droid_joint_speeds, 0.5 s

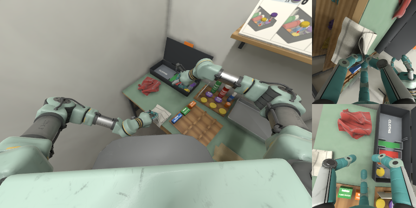R joints 63 44 -73 96 80 -65 136, 612 -174 964, 45 35 -82, 42 -89 -15, 44, tips 0 -30 146, 26 15 147, -26 15 147. L joints 62 28 -122 112 -9 -56 -7, 436 -18 851, 57 -62 -54, 82 39 42, 0, tips 0 5 148, 8 -7 149, -6 -3 148. Torso joints 468. Base. Head -3 56. Camera 97 -5 1492, 55 -3 -83, -5 -100 0

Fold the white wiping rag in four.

[0.00, 0.00, 0.00, 0.00, 0.00, 0.00, 0.00, 0.69, 0.000, 0.000, 0.000, 0.000, 0.000, 0.000, 0.000, 0.000, 0.000, -0.17, 0.07, 0.04, -0.09, -0.34, 0.06, 0.11, 0.67, 0.000, 0.000, 0.000, 0.000, 0.000, 0.000, 0.000, 0.000, 0.000, 0.000, 0.000, 0.000, 0.000, 0.00, 0.00]
